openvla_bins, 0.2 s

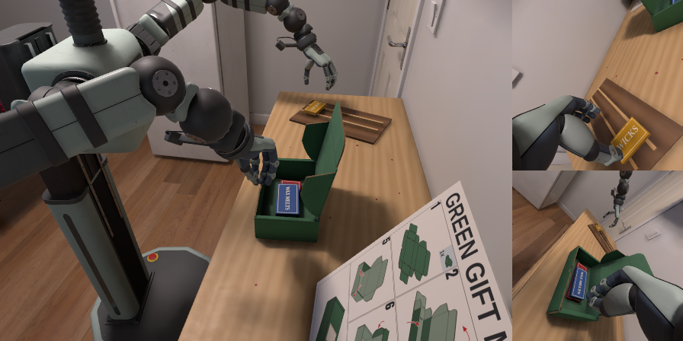R 0 15 595, 12 80 58, 56 -54 62, 0, tips 11 37 103, 18 42 105, 4 43 106, -11 42 102. L 194 -275 1037, 4 80 60, -80 -33 50, 64, tips 13 -2 105, 18 -78 105, 4 -78 105, -11 -79 102. Base. Camera 1399, -4 -80 -60

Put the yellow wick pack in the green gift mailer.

128 128 128 128 128 128 0 128 128 128 128 128 128 128 128 128 128 128 128 127 128 128 128 128 128 206 128 128 128 128 128 128 128 128 128 128 128 128 128 128 128
